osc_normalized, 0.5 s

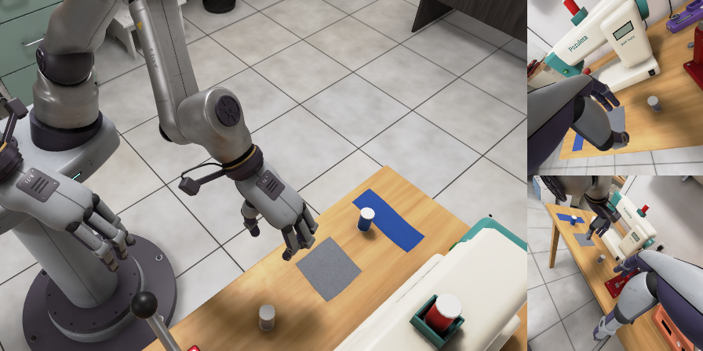R 464 0 246, 0 0 -100, 91 42 0, 106, tips 16 -12 136, 28 115 137, 6 116 138, -18 116 134. L 631 226 150, -1 0 -100, -98 -20 1, 54, tips 16 -17 136, 26 -87 138, 6 -87 138, -15 -87 134. Camera 896 -64 815, -44 45 -78, 72 70 0

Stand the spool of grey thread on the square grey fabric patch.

[0.000, 0.000, 0.000, 0.000, 0.000, 0.000, -1.00, 0.000, 0.000, 0.000, 0.000, 0.000, 0.000, 0.000, 0.000, 0.000, 0.000, 0.000, 0.000, 0.325, -0.381, -0.328, 0.005, -0.007, -0.043, -0.02, 0.000, 0.000, 0.000, 0.000, 0.000, 0.000, 0.000, 0.000, 0.000, 0.000, 0.000, 0.000]
